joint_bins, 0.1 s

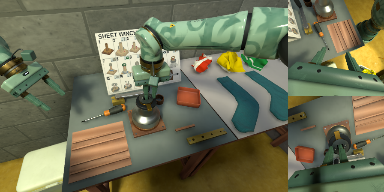R joints 117 2 -111 74 -95 90 -160, 532 22 940, 0 0 -100, -34 94 0, 17. L joints 126 71 -124 93 -73 90 -116, 465 346 952, -10 -57 -82, -98 17 0, 63. Torso joints 259. Base. Head 6 46. Camera 180 8 1295, 70 7 -72, 10 -100 0

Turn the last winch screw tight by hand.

128 128 128 128 128 128 127 41 128 128 128 128 128 128 128 146 128 128 128 128 128 128
